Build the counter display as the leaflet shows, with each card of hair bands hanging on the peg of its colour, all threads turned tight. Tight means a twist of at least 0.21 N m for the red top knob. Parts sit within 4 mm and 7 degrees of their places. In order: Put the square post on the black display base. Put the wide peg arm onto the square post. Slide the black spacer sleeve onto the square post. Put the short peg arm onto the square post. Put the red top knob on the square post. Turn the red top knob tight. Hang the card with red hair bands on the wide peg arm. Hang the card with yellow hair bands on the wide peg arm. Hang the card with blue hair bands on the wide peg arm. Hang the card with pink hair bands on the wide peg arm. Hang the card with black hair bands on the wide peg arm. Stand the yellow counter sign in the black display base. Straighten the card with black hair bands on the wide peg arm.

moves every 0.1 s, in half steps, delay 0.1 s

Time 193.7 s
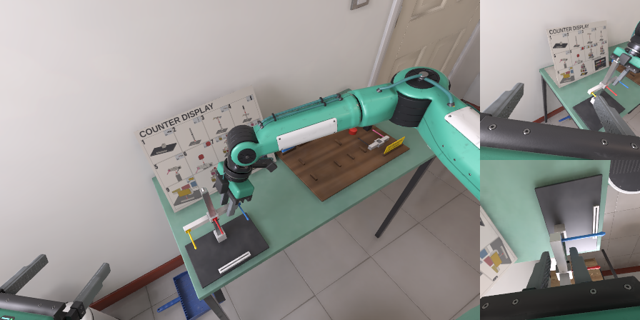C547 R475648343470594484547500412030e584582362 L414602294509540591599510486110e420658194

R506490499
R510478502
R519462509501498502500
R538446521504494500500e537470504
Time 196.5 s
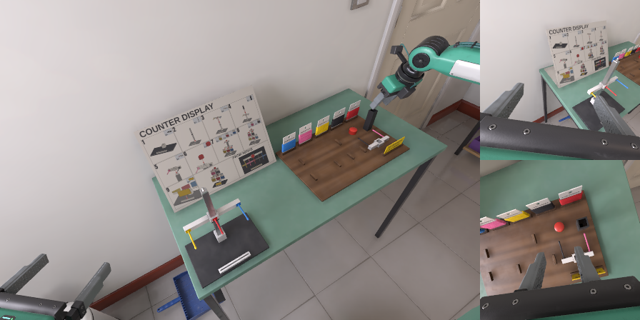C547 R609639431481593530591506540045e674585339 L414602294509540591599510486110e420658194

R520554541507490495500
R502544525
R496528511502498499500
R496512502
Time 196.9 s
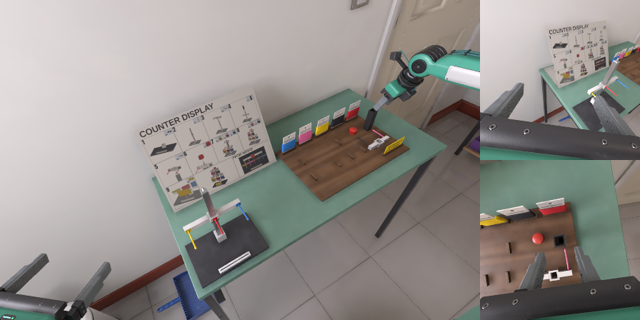C547 R615649441482593533588500548045e671589342 L414602294509540591599510486110e420658194

hold
hold
hold
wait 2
R498496496
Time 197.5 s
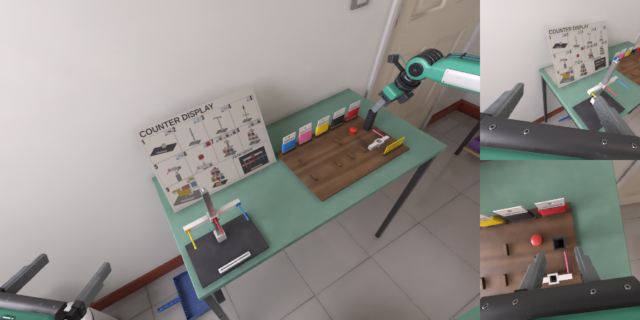C547 R615651442482593533587499549045e671589342 L414602294509540591599510486110e420658194

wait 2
R499498498
hold
R499500498500500500495
R498506501
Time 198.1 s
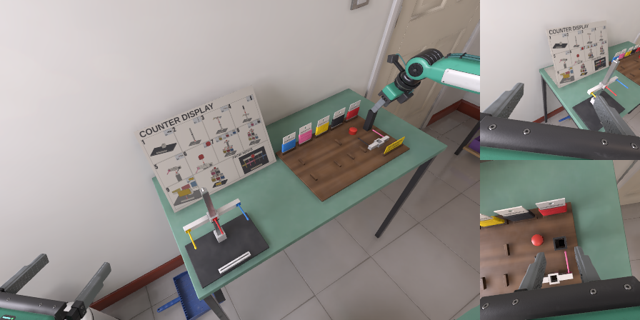C547 R615651442482593533587499549045e671589343 L414602294509540591599510486110e420658194

R496516506
R495528513
R492538517
R491540515
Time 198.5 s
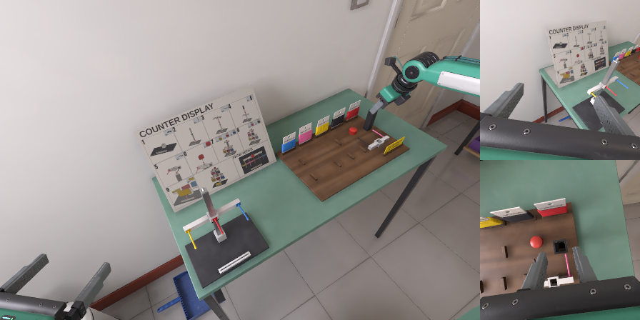C547 R614655443482593533587500549040e669590344 L414602294509540591599510486110e420658194

R492534512
R495526509
R496520506500500500500
R497512503
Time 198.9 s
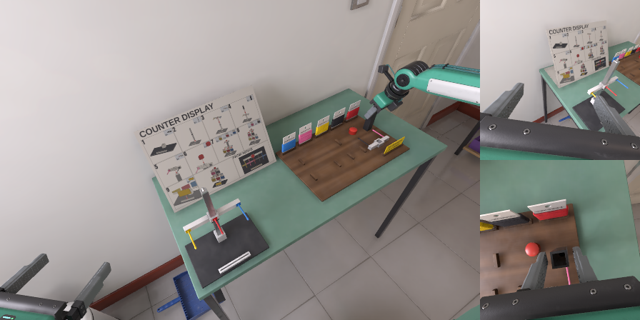C547 R612662446482593533587500549040e665593347 L414602294509540591599510486110e420658194

hold
hold
R501496497500500500460
hold
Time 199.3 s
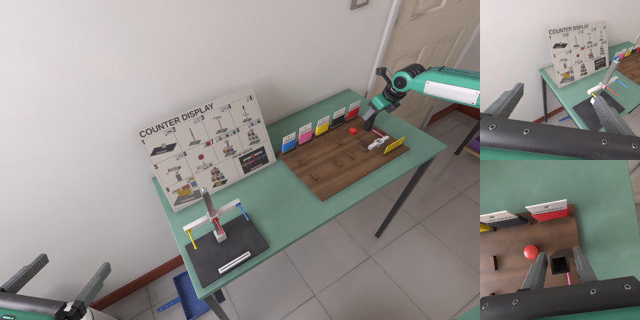C547 R612665447482593533587500549040e664594348 L414602294509540591599510486110e420658194

hold
hold
hold
hold
R501482497e497490503
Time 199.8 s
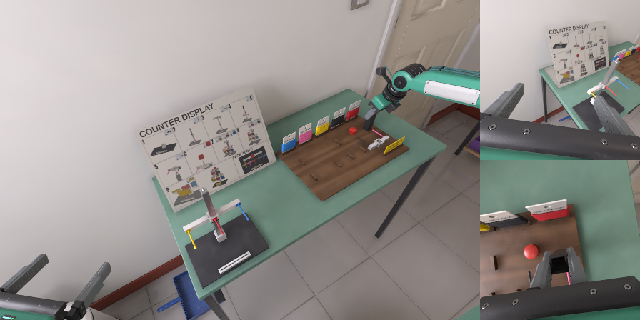C547 R612665447482593533587500549023e664594348 L414602294509540591599510486110e420658194

R499462498e502484499
R496430495e502478499
R488410488e505470496
R462406469e505466496
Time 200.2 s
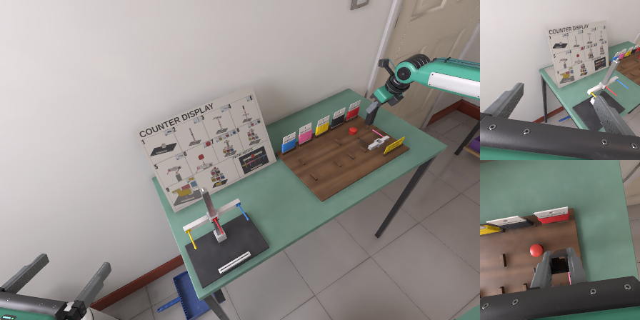C547 R611654447482593533587500549023e665591347 L414602294509540591599510486110e420658194

R433420449e503472497
R412434434e499476498
R401444426e491476504
R397450421e483476510
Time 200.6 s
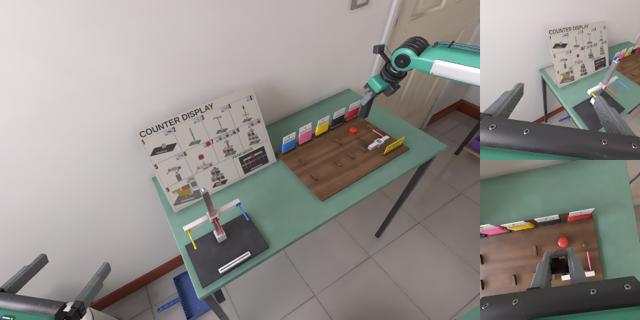C547 R596639436482593533587499548023e666584346 L414602294509540591599510486110e420658194

R395450420e477472512
R395450420
R395450420
R395448420
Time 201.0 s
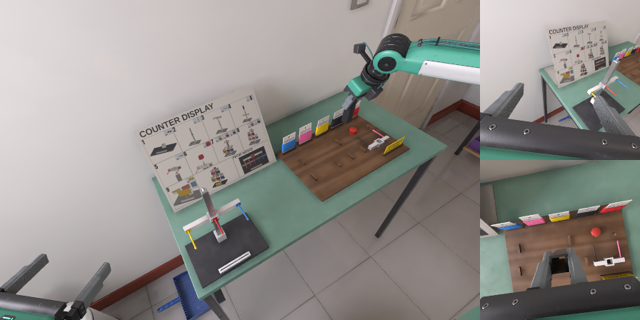C547 R574628419482593533588499548023e662579348 L414602294509540591599510486110e420658194

R397448421e445464524
R397450421e441462524
R397448421e430460524
R397450421e423460523
